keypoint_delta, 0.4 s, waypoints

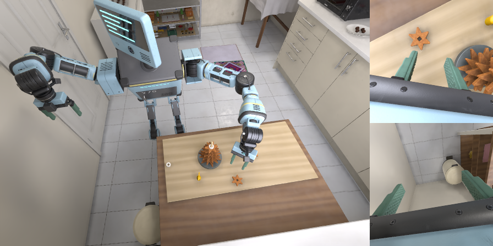R -582 617 497, 0 100 0, 99 0 16, 110. L 235 889 349, -18 94 -29, -86 -1 51, 52. Base. Camera 1769, -4 82 57, 100 5 0

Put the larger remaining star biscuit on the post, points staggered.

R500500500 L525564465502502502500501500 B500500500
